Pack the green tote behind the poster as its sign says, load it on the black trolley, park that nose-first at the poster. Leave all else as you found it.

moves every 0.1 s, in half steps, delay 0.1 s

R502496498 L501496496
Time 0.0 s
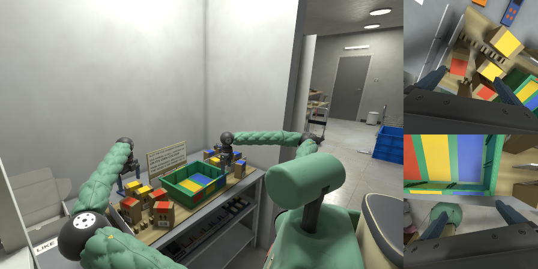C517 R540653528500600500545500589110e667603525 L405641471500600500545500589110e424602347

R502494498
R502490498e491504509 L502490498e504502516
R502484498e491496509 L502482498e505494518
R502476498e491488509 L502474498e504486516
R503470495e491482509 L501470496e504480516
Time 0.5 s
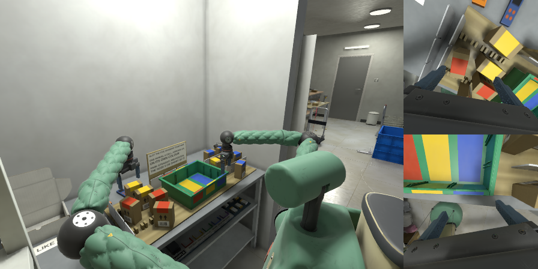C517 R540651528500600500545500589110e667601525 L405639471500600500545500589110e424601347

R503462495e491476509 L502464498e502474516
R502456498e489470510 L500458498e505468518
R502450498e489468510 L500450498e505464518
R502446498e489466510 L501444496e505460518
R502440498e489462510 L501440496e505456518
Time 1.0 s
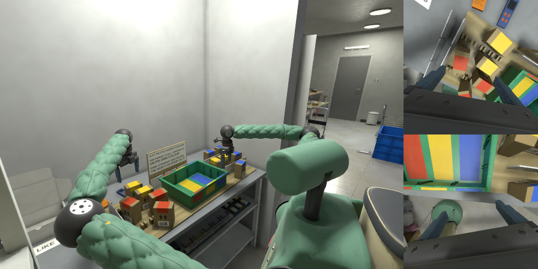C517 R540641528500600500545500589110e667592525 L404629471500600500545500589110e424592347

R502444498e489462510 L501444496e505458518
R501448496e489464510 L502448498e505460518
R501450496e489464510 L502452498e505462518
R502450498e489462510 L502450498e505460518
R504452497e489462510 L501452496e505462518
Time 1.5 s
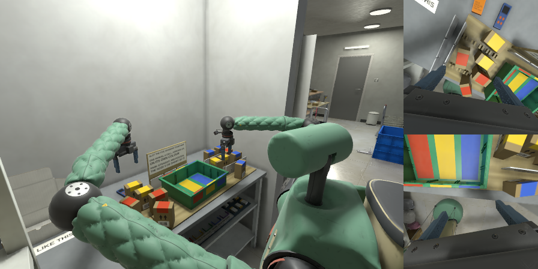C517 R540626528500600500545500589110e667577525 L405614472500600500545500589110e424576347

R503452495e489466510 L501452496e505464518
R501454496e489468510 L501454496e505466518
R502456498e489470510 L502456498e505468518
R502454498e489468510 L502454498e505466520
R502452498e489466510 L502452498e505464518
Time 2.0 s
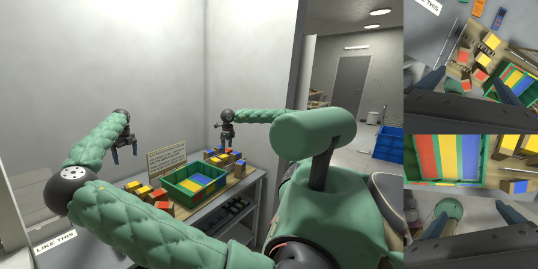C517 R540616528500600500545500589110e667569525 L405605471500600500545500589110e424568346

R503456495e489468510 L501456496e505464518
R503454495e489468510 L499456496e505464518
R501454496e489468510 L499454496e505466518
R502456498e487470510 L501456496e505468520
R502454498e489470510 L501454496e505468520
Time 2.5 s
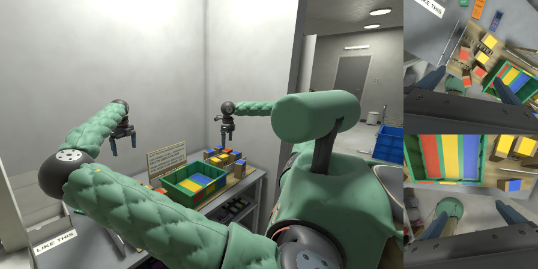C517 R540604528500600500545500589110e667555525 L405592471500600500545500589110e424554346

R504458497e489472510 L502458498e505470520
R504458497e489470510 L502458498e505468520
R501458496e487470510 L501458496e505468520
R501458496e488472512 L501458496e505470518
R501456496e488472512 L501456496e505468520
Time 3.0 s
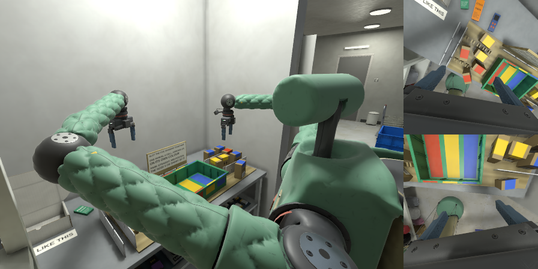C517 R540595528500600500545500589110e667547525 L405583471500600500545500589110e424546346

R504454497e489470510 L501456496e505466520
R504454497e489468510 L501452496e505464520
R503456495e487470510 L501456496e505468520
R501454496e488470512 L502454498e505468521
R501452496e488468512 L502454498e505466521
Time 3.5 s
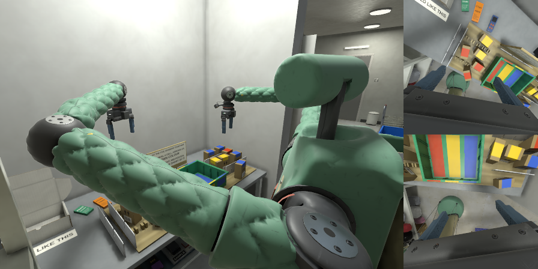C517 R540583528500600500545500589110e667534525 L405571471500600500545500589110e424533346

R502452498e488466512 L501454496e505464520
R504454497e487466510 L501454496e505464520
R503452495e487466510 L501450496e505462520
R503450495e487466510 L501450496e505462521
R501454496e488468512 L501454496e505466521
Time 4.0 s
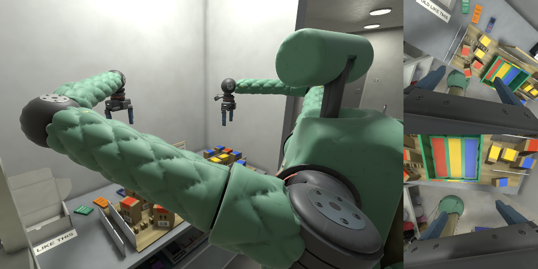C517 R540573528500600500545500589110e667525525 L405561472500600500545500589110e424524346

R501454496e486470512 L501456496e505466521
R502452498e488468512 L502452498e505464521
R504450497e487466510 L501450496e505462521
R503454495e487468510 L501454496e505464521
R503456495e488470512 L501456496e505466521
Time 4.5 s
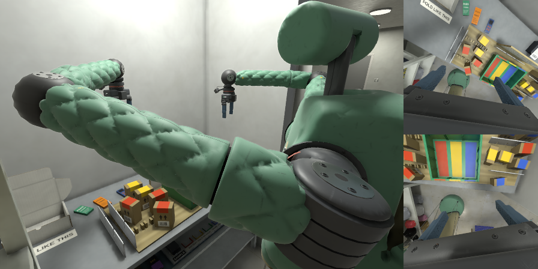C517 R540561528500600500545500589110e667513525 L405550472500600500545500589110e424513346

R501460496e488470512 L501462496e503468522
R501466496e488472512 L501468496e503472520
R501474496e488484512 L501474496e505480521
R503482495e488498512 L501482496e505492521
R504488497e488508512 L501488496
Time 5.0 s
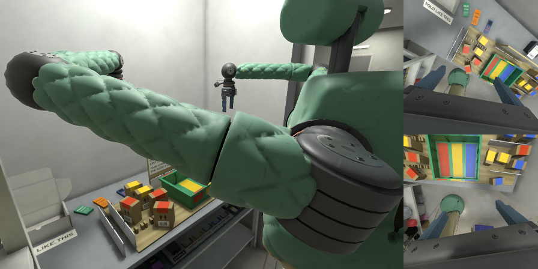C517 R540554528500600500545500589110e667503525 L405542471500600500545500589110e424503346

hold
hold
R503496495
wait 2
R501496496
R499498494
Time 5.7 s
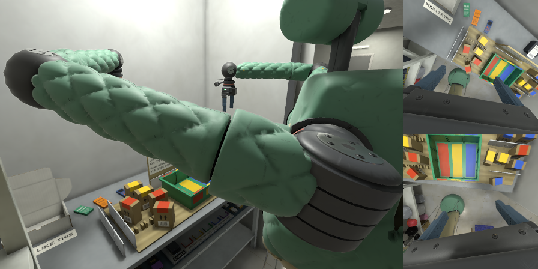C517 R540553528500600500545500589110e667503525 L405541471500600500545500589110e424502346

R495504493498502502500
R490510489495504505500
R488516486493506505500
R483520482491508507500e481530519
R478526477489508508500e479534521
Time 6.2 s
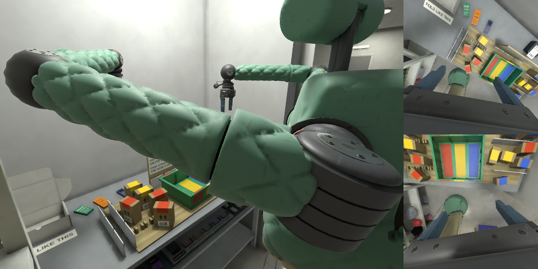C517 R537556526497600496548505588110e666505526 L405541472500600500545500589110e424502346

R474530472487510510500e477542524
R469536468485512510500e475550526
R465538467483516511500e474558528
R462540463479518511500e472564528
R459542457476518514500
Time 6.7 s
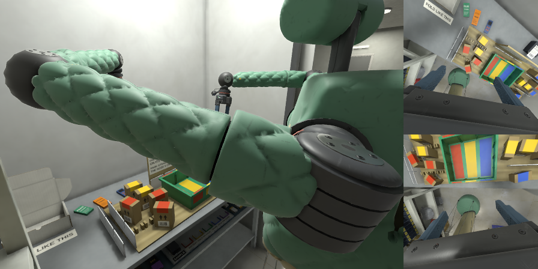C517 R529566519488598483557521580110e663511529 L405541471500600500545500589110e424502346

R459546451474520514500
R456546446471524512500e472586526
R453546444467526511500e472596526
R451546440463528509500e471604524
R451542438463528509500e473606520
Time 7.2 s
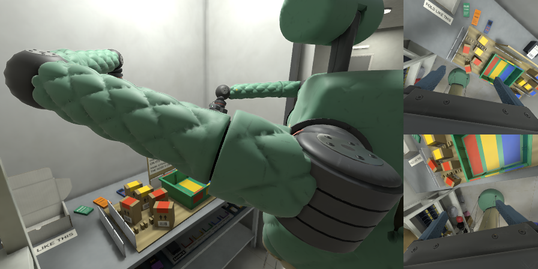C517 R517578507473589463568545558110e659524534 L405541471500600500545500589110e424502346

R450544437459532508500
R450538435454534507500
R452536434452534505500
R452532432450536501500
R452532432445538500500e477634495
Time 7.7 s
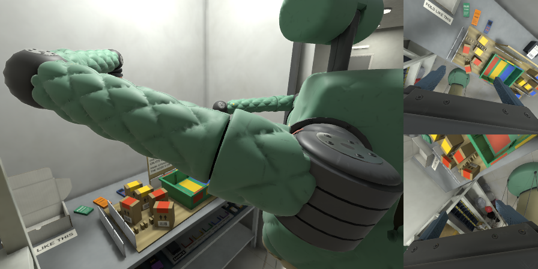C517 R503590491455568442576563514110e654544537 L405541472500600500545500589110e424502346

R452528434441538498500e480634489
R455526438439538495500e481632483
R455522444436538491500e483626478
R458522448434540489500e482624470
R459522451430540488500
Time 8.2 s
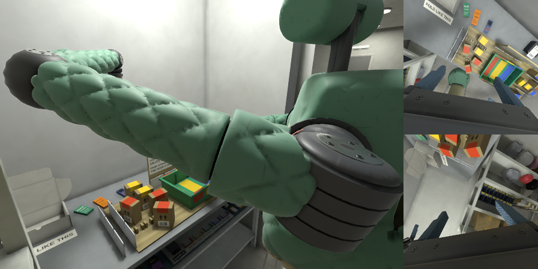C517 R491597475436536432575549455110e651571534 L405541472500600500545500589110e424502346

R463520457429538486500
R464524463425538485500e491622451
R469524470425536485500e494620444
R472530474423536483500e497618438
R477532479420536481500e498608434
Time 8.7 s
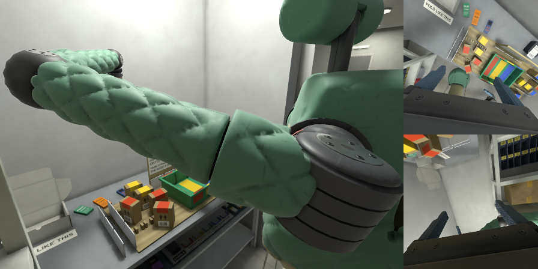C517 R481604466417505444555495417110e650599523 L405541471500600500545500589110e424502346

R482536485420534481500
R486544486418534482500
R490550487417534482500
R494556489417534482500e504592415
R501558490418532482500
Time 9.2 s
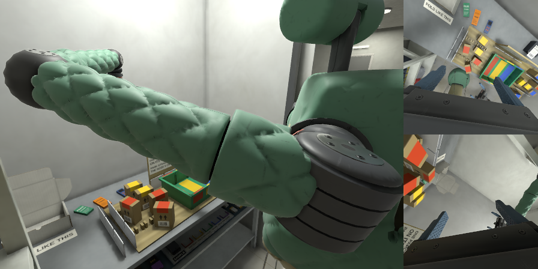C517 R477617463403490479521424439110e654628500 L405541471500600500545500589110e424502346

R504564489421532483500e506572416
R510570486419534484500e507570408
R516572484423534485500e507564410
R521576479423534485500e507556410
R525576476425532487500e507550412
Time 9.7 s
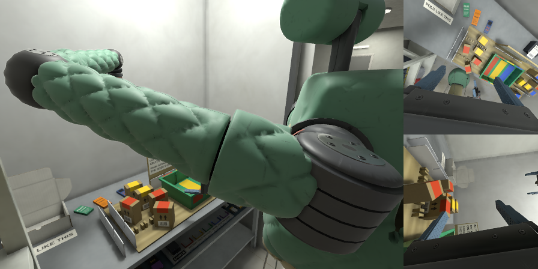C517 R479634460400500509500400495110e657642481 L405541471500600500545500589110e424502346

R528576472427532486500e505544412
R534580467429534486500e505542412
R537576460433534486500e503536413
R538574458435534487500e504530415
R540568454439534487500e502526417
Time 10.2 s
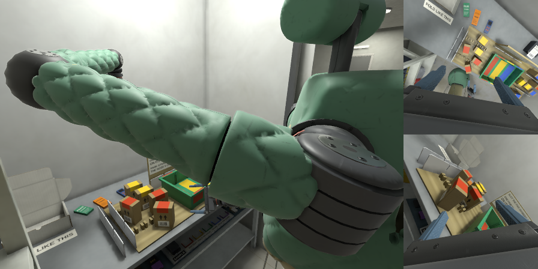C517 R488656451409528531497421561110e662654451 L405541471500600500545500589110e424502347

R541566452444534488500e501522421
R541558448448532487500e499520425
R541556448450532487500e499516427
R541550446452530489500e498514428
R541546446458528488500e498510434
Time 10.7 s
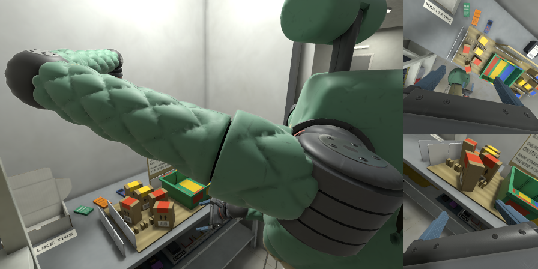C517 R497671440422551536511454588110e665657434 L405541471500600500545500589110e424502347

R539540446462528487500e497510436
R537534448464526489500e495508440
R535530450466524491500e496506444
R532526453470522490500e493506451
R530522455474520490500e491504455
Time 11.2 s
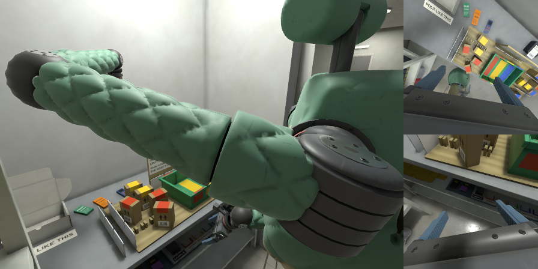C517 R507681427436570533529483594110e667658417 L405541471500600500545500589110e424503347

R526518460478518491500e490504461
R523514464481516493500e491504467
R520510469483514492500e490504471
R516508473487510494500e491502477
R511504480491508495500e489504483
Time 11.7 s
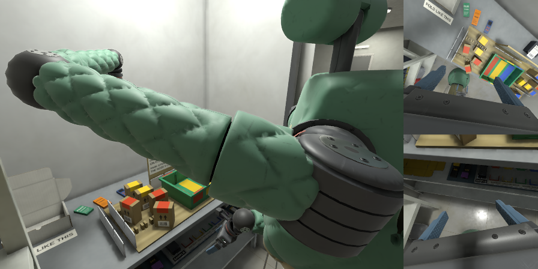C517 R513685418446580527542497591110e668658406 L405541471500600500545500589110e424503347

R510504484493506497500e490504489
R505500491496504499500
hold
R502498498
R502498498
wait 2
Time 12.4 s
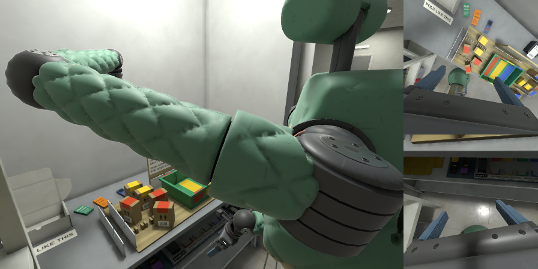C517 R515686416449582526545500589110e668657402 L405541471500600500545500589110e424502347

hold
R502496498
R501496496
R501496496
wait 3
B501499499
B503493495
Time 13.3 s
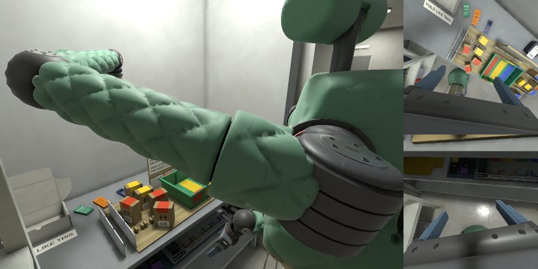C517 R515686416449582526545500589110e668657402 L405541471500600500545500589110e424502347

B506485488
B509477481
B512469474
B515461468
B517454463
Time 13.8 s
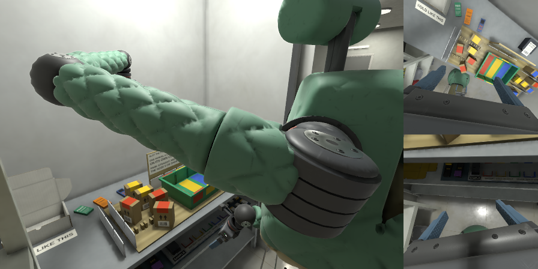C517 R519686428450582529550500587110e671657408 L411541489500600500550500587110e425503366

B519450459
B520446455
B522442452
B522439450
B522439451
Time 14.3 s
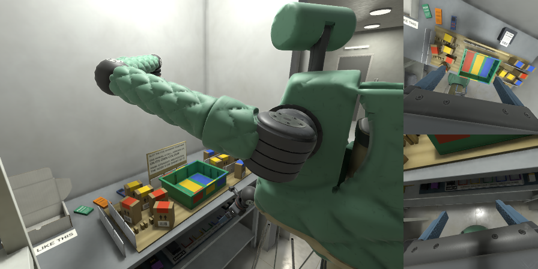C517 R535686466455582536562500578110e683657422 L438541542500600500562500578110e433502417

B522439451
B522443453
B521445454
B518451460
B516457465
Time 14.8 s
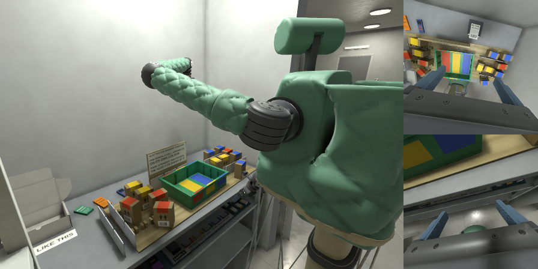C517 R562686506462582543575500567110e700657437 L480541598500600499575500567110e452502474

B514464470
B511471476
B508478482
B505488491
hold
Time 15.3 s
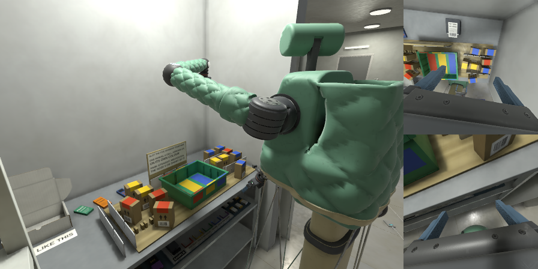C517 R581686527466582546581500558110e710657444 L508541627500600500581500558110e468502507

hold
hold
hold
hold
hold
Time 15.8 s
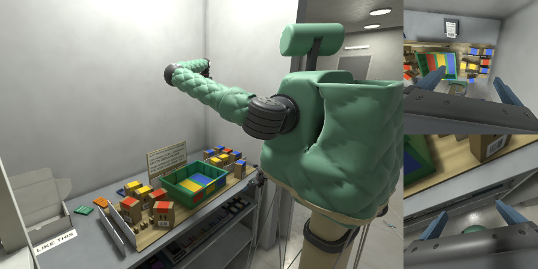C517 R580685527467582547581500558110e711657445 L508541627500600500581500558110e469502508

hold
hold
hold
hold
L494488487
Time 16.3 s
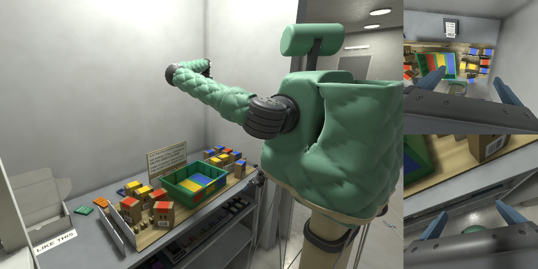C517 R581686528467582547581500558110e711657445 L509541628500600500581500558110e469502508

L488486475
L473504453
L460530431500498500460
L449546414500498500460e430526433
L446548409500498500460e431526429
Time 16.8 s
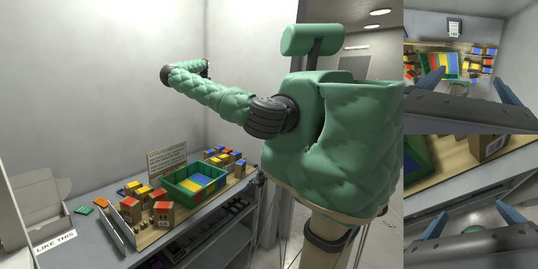C517 R581686527466582546581500558110e711657445 L503544617500600500581500559101e457505497

L449548411500498498460e435530429
L451552410500498498460e436534424
L451552412498498500460e443534426
L451552414498498500461e449534429
L451552414e450534422
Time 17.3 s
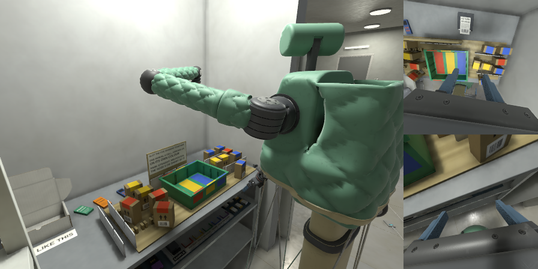C517 R581686527467582547581500558110e711657445 L489558594500600500580500560033e441512475

L451550414500498500500e454532420
R502498500 L451552412e455536416
L451550414500498500500e462534421
L451552412e463536414
L451552414e470532418
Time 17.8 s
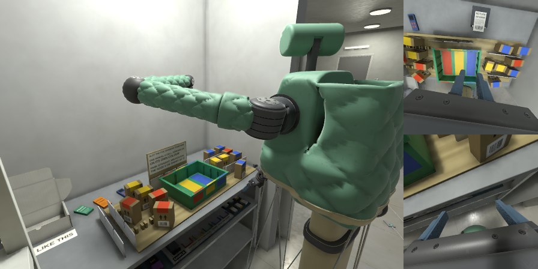C517 R580686527467582547581500558110e711657445 L476572572500600500579500562026e430519452

L451552414498498500500e471534411
L453550414e475532411
L453548414500498500500e479532410
L453552414500498500500e482532408
L453550414e487530409
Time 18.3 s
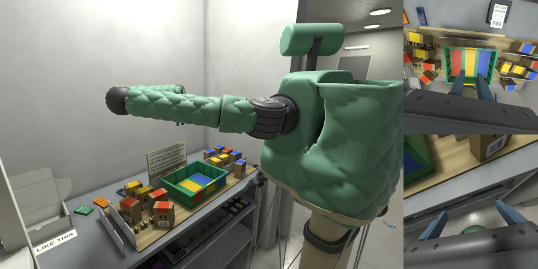C517 R580686527467582547581500558110e711657445 L464585552500600500578500562026e425525432

L453550416498498500500e492524414
L451552414
L451552416500498500500
L451548416
L451550412500498500500
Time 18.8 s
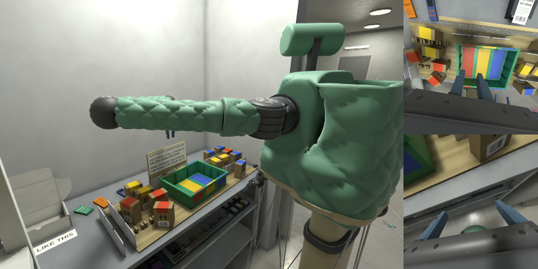C517 R580686527467582547581500558110e711657445 L451599530500600500577500564026e423532408

L453552412e509518410
L453550414500498502500
L453550416
L451550414498498500500
L451550414498498500500
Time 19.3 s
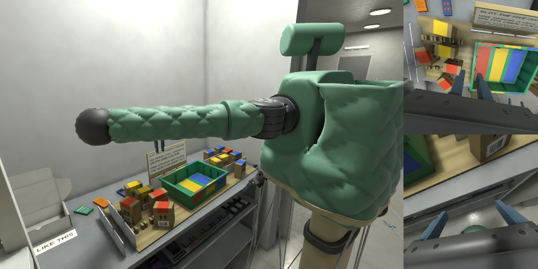C517 R580686527467582547581500558110e711657446 L438613507500600501576500565026e426538384

L451550414500498500500
L451552414500498500500
L451552412
L451550414500498502500
L451550414
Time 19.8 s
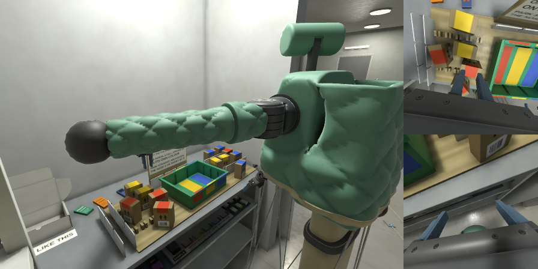C517 R580686527467582547581500558110e711657446 L425627485500600500575500566026e432542363

L451550414500498500500
L451550414500498500500
L451550416
L451550414500498502500
L453548416
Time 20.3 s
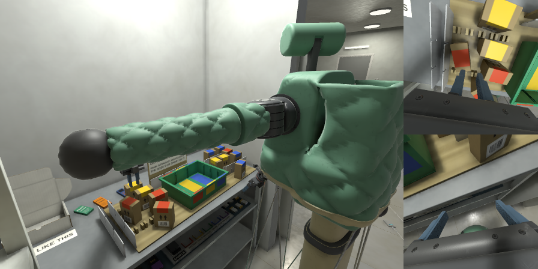C517 R580686527467582547581500558110e711657446 L412641463500600500574499567026e439543347

L451550412500496500500
L451550414
L451550416
L454552420498498502500
L458552423
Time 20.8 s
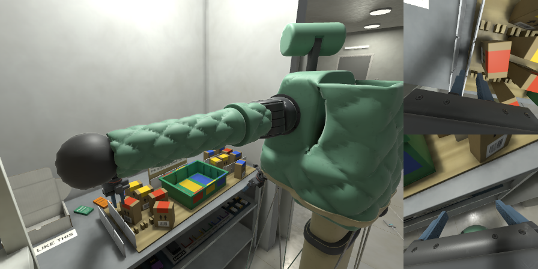C517 R580686527467582547581500558110e711658446 L399655441501600501573499569026e445543338

L475544453
L491534477
L499518494
L502504498
hold
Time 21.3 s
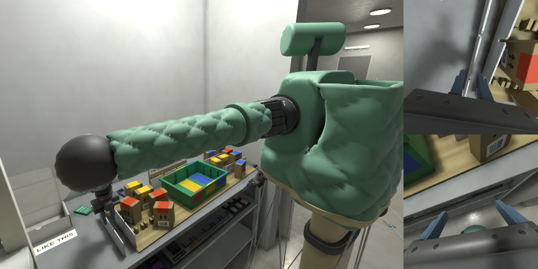C517 R580686527467582547581500558110e711658446 L392666430500600500572500569026e445543337

L504496499
hold
hold
L504494499
L506494501
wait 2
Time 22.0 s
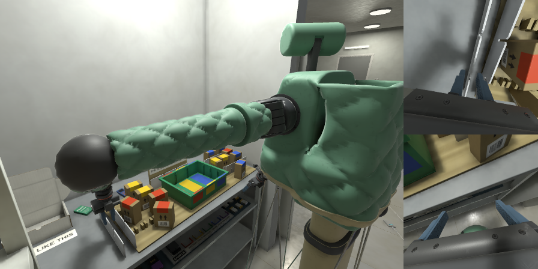C517 R580686527467582547581500558110e711658446 L392666430500600500572500569026e446543337

hold
L504506501
L507518503500502500500
L504536501
L502546500
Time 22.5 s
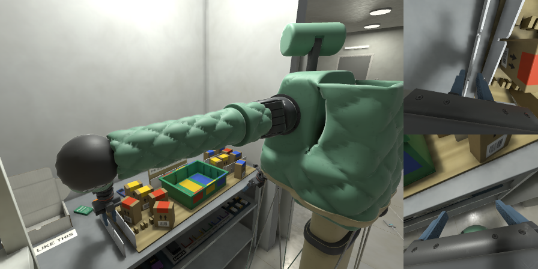C517 R581686527467582547581500558110e711658446 L393669430500600500573500569026e445544338

L502542500
L504530501
L504512499
hold
hold
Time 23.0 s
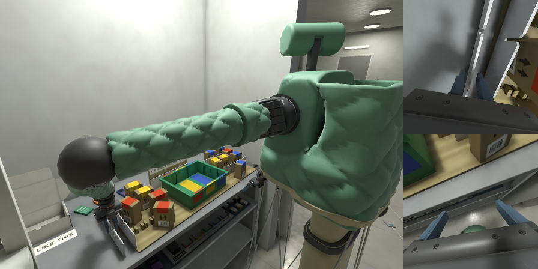C517 R580686527467582547581500558110e711658446 L393677430500600500573500569026e442546342

L502496500500500500474
hold
L502496500
hold
hold
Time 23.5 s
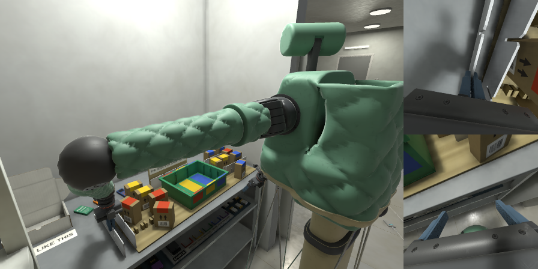C517 R580686527467582547581500558110e711658446 L393677430500600500573500569004e442546343

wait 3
L502492500
L502480500
L502460500
L504430499
L504402499
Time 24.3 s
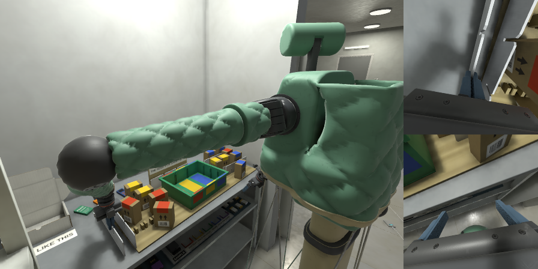C517 R580686527467582547581500558110e711657446 L393672430500600500573500569003e444544339

L507386503
L511386508
L523396521500506500500
L536412537500514500500
L552438553500524500500
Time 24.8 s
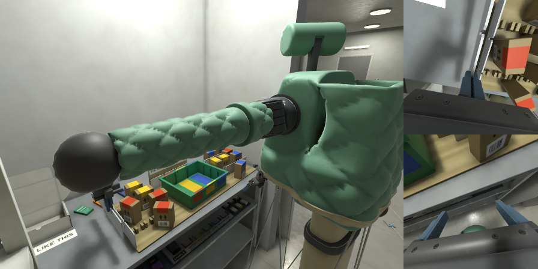C517 R581686527467582547581500558110e711658446 L395648432500600500574500568003e449540332

L564462567500532500500
L573484574500536500500
L578494580500538500500
L581498581500536500500
L581496583500536500500
